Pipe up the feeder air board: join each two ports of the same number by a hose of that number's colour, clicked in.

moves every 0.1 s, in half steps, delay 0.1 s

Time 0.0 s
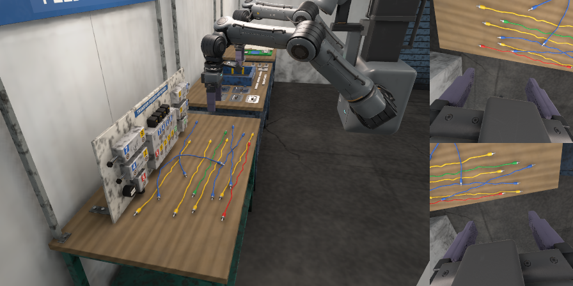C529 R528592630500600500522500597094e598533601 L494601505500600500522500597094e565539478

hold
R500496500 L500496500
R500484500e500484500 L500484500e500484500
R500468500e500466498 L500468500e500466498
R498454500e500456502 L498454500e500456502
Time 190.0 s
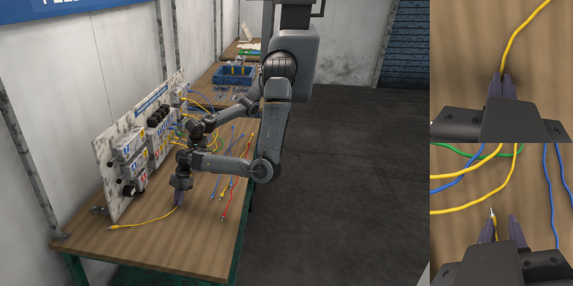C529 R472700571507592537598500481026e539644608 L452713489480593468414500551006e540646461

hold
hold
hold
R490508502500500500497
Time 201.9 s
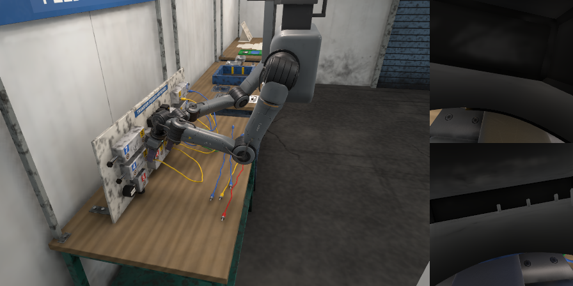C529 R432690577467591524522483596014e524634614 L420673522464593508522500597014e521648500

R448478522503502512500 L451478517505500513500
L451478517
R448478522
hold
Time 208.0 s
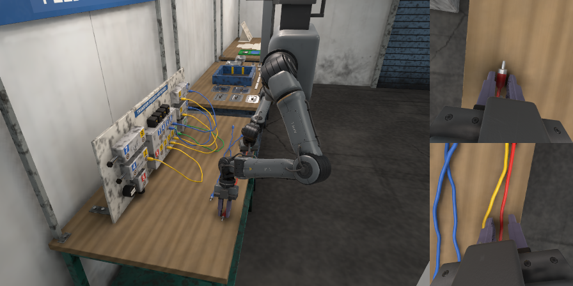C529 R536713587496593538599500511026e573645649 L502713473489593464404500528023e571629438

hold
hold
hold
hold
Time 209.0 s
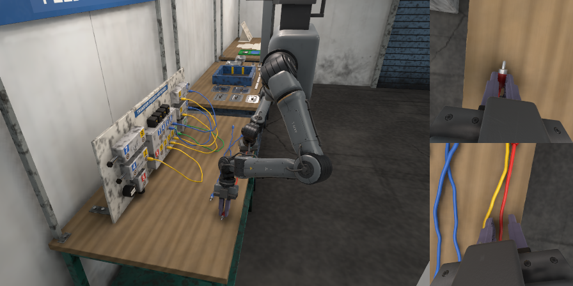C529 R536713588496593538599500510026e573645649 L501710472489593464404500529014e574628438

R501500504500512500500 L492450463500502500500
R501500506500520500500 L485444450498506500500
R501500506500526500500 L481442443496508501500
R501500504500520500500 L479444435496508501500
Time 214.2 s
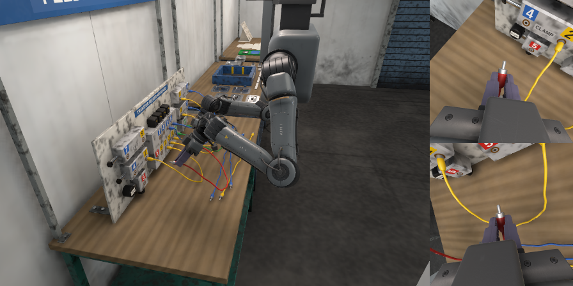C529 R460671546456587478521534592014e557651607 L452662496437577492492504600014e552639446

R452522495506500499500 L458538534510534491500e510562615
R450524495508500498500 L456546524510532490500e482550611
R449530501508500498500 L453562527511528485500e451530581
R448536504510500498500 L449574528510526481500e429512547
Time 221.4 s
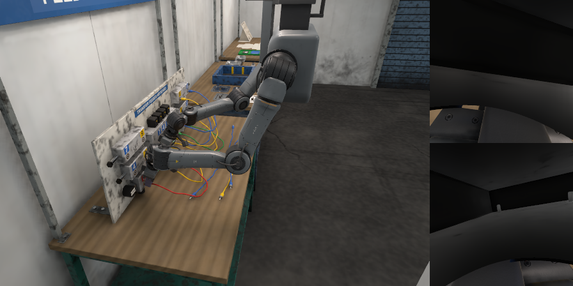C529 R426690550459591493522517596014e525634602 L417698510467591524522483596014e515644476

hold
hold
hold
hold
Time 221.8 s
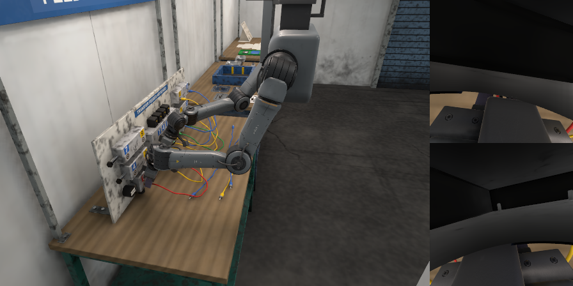C529 R426690550459591493522517596026e525634602 L418698510467591524522483596026e515644476

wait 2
R514482499 L510492498
R531464501500500498500 L521484495502500500500
R556460510 L534480494504500499500
R576464520499500496500 L542478495504500499500
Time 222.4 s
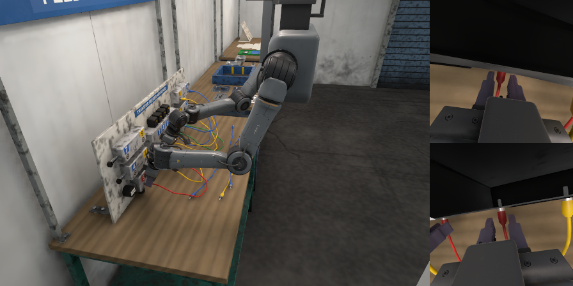C529 R433684551460591493522517596026e531639604 L422695509467591525522482596026e518645476

R589476531499498494500 L548478493506498499500
R593490540498498492500 L549478491507494496500
R593502549500500492500 L549480491507488496500e532508495
R590508555500500492500 L551484490507482496500e540506479
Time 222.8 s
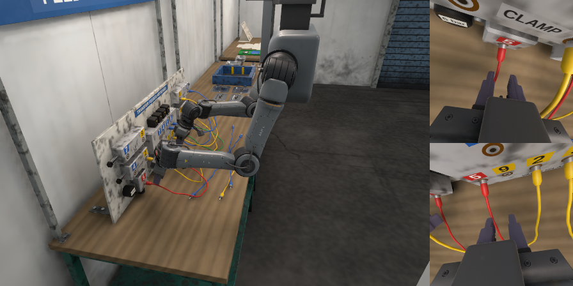C529 R450680558464593491522518596026e548648609 L431690508467590528518477596026e526648476

R587510560498500490500 L553488488507474496500e547506473
R586512563497504488500 L551490490507470496500e553506474
R580514564499514488500 L550494493508468498500e558504475
R574514565500522490500 L548496493508466498500e563506490
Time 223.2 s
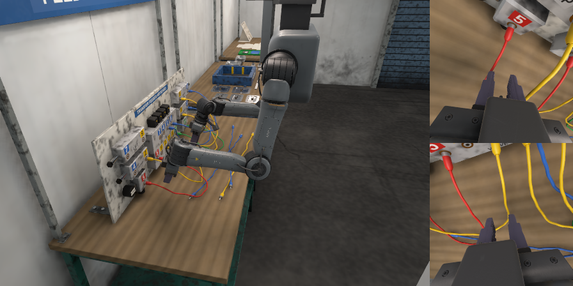C529 R469682571470595491526518595026e568653610 L442688506464590526498472596026e537649470

R570512564500528490500 L547498491506466499500
R566510563502532491500 L543498492502468500500
R558510557503536493500 L539500493500470498500
R554508556501536494500 L536502494500472498500
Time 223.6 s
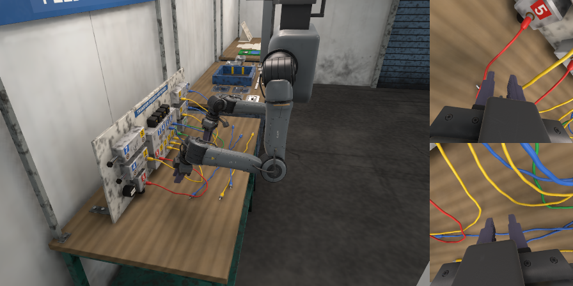C529 R486685586475597498550515585026e582653617 L454687504459589517472469591026e551651472

R553508554501536494500 L536504494500474500500
R553508554501536496500 L539504493498474498500
R551508554503536497500 L540504495496474499500
R550508556503536497500e541486544 L536504496496474499500
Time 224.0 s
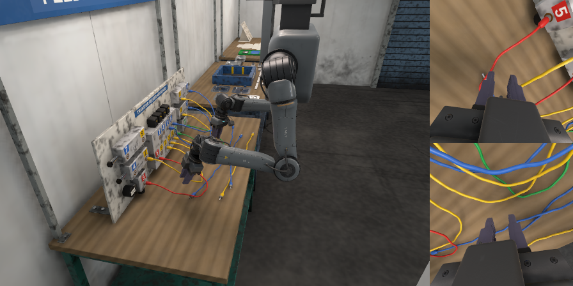C529 R496686596479598504570513571026e592651626 L461688503457590509455470584026e563649469

R551508552503536497500e542484542 L538506494493474497500
R551508552505536497500e539480546 L538506497493474495500
R550508556506536499500e535476554 L539506499493474495500
R550508556508536498500e535474554 L537508502493474495500
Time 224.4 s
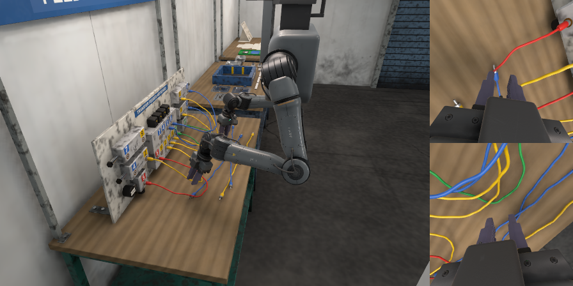C529 R509688610483598514588509546026e601647636 L470689502459591494437476574026e564642454

R551506554508536498500e532472550 L539510501492474494500
R551506554508534498500e531470548 L537510502492474494500
R552508556508534498500 L536510506492474494500
R551508554508536498500 L536510506492474492500
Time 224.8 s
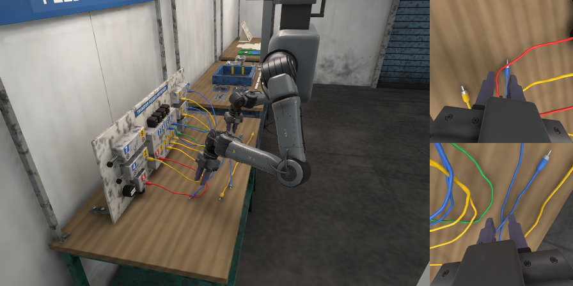C529 R519690620488597522597506525026e609640647 L478691502465592483424483563026e558639447

R551508552507536496500 L536512506494476491500
R553508554509534496500 L539512508494476491500
R555510551509534496500 L539512508494476491500
R555510553509536496500 L539512510494478491500
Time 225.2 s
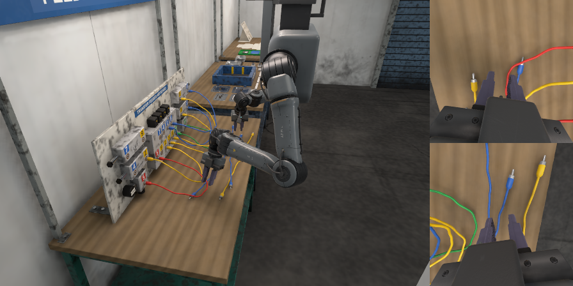C529 R532692633499595531600503495026e615633654 L487694504477593471411492546026e557641450

R560514558507536496500 L543514507494480491500
R565518561507532494500 L546518504494482493500
R569526558507526494500 L546524504496488493500
R561532554505518497500 L538528504497492495500
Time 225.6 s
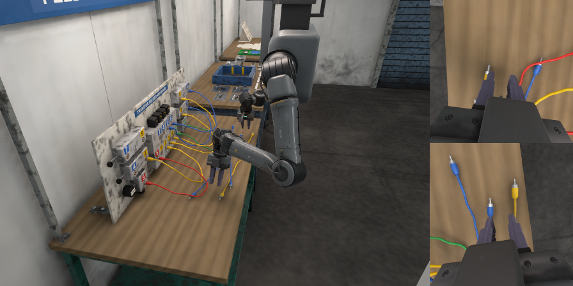C529 R546696646510593535596500471026e625626654 L497698505486593465406499534026e558642452

R542536540504510499500 L523528503
R523536521502506500500 L510524500
R508522508
L500504500
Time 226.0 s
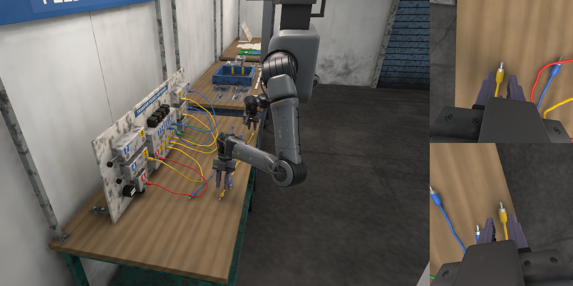C529 R552703652513593535594500465026e629624652 L500703505488592464405500532026e557642451

hold
hold
R498514500500500500497 L500514502500500500497
R498530502 L500528502500502500497
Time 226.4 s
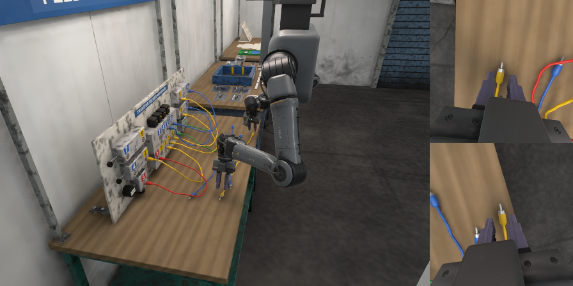C529 R552703652513593536594500466026e629624652 L500703506488593464405500532026e556642451

R500538502 L498536502
R500540500 L498538502502502500500
R500532500 L500532500
R500522500 L500522500
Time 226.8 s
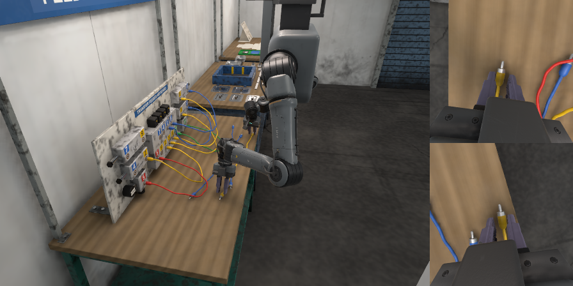C529 R552711653513592536594500466023e627626652 L500711506487593465406500534023e553642450

R500512500 L500512500
hold
hold
R500500500500500500477 L500500502500500500477
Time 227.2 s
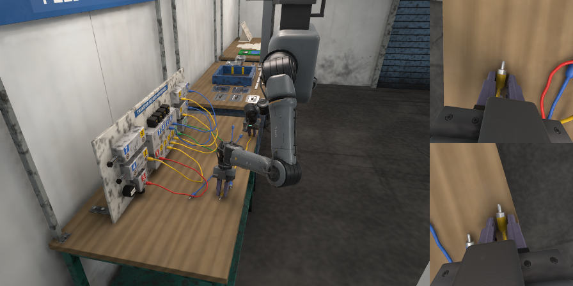C529 R552713653513593536594500466023e626627651 L500713506487593465406500534023e552642450

hold
hold
L500500500
hold
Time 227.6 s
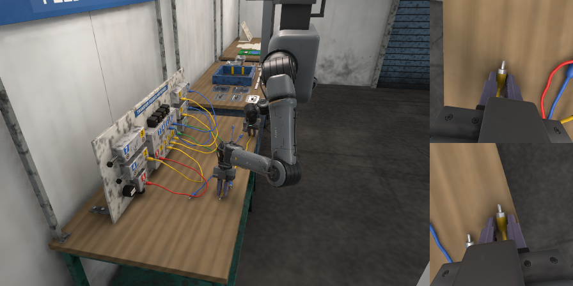C529 R553713652513593536594500466015e626627651 L500713506487593465406500534014e552642450

hold
hold
hold
R500496500 L500496500
R500486500e502484500 L500484500e503486503
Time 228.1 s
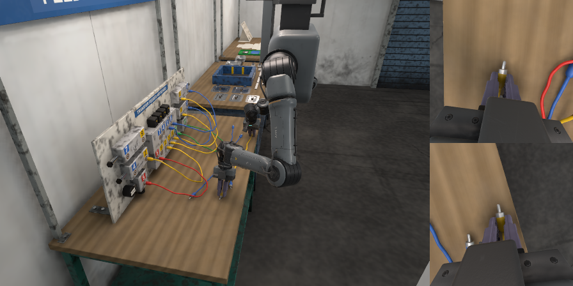C529 R552713652513593536594500465014e626627651 L500713506487593465406500534014e552642450

R500470500e500468498 L500470500e503468503
R500456500e502458498 L500456500e502458502
R500448500e504456499 L500448498e504460501
R500452502e500458502 L500452498e502460502
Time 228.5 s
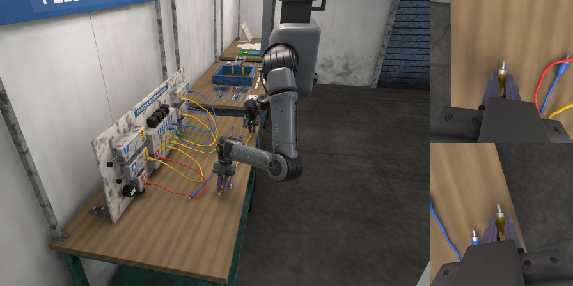C529 R552703652513593535594500466014e627618651 L500702506487593465406500534014e554634451

R500458502e498458502 L500458500e500460500
R500460500e498458502 L500460500e498460500
R500460500e500460502 L500460500e498460500
R500462500e500462500 L500462498e498460500
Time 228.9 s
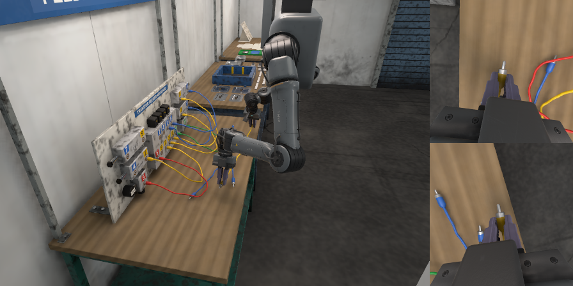C529 R553694652513593535594500466014e627609651 L500694506487593465406500534014e554625451

R500468500e498462500 L498466498e496460499
R500478502e496468499 L500478498e492464500
Le494482499
R500498500
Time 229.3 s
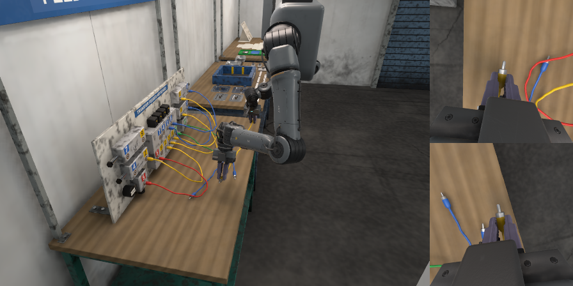C529 R553690652513593535594500465014e626603651 L500690506487593465406500534014e553618451

L500498500
hold
hold
R500500500
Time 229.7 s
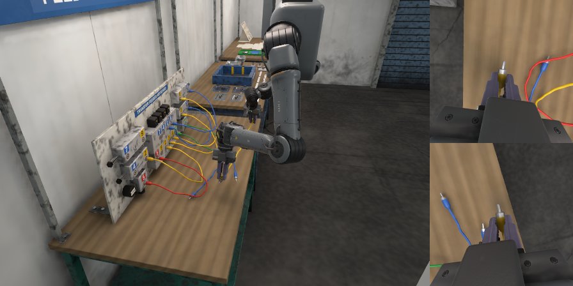C529 R552690652513593535594500466014e626603651 L500690506487593465406500534014e553618451

R500496500 L502496500
R497480497 L513478501
R496464491500498500500 L525462501500502500500
R494460483500488502500 L543460500500510500500
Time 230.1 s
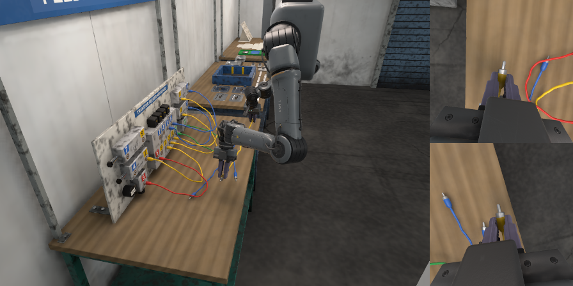C529 R552685651512593536594501467014e627602652 L504684506487593465406500535014e555617450

R495466479498476502500 L555466498498520500500
R495474477498468502500 L549476497498528500500
R492482473497464503500 L534480496500530498500
R484480475497464505500 L520478498502530498500
